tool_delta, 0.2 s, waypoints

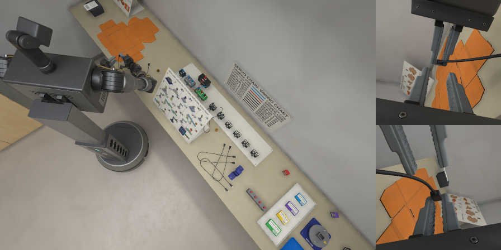R -472 1373 1075, -68 11 73, 1 -99 16, 12. L -518 1365 1028, 56 13 82, -1 99 -14, 28. Base. Camera 2284, 6 94 32, 100 -6 0

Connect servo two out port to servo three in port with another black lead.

R500498501499499501488 L500500501500500500500 B500500500
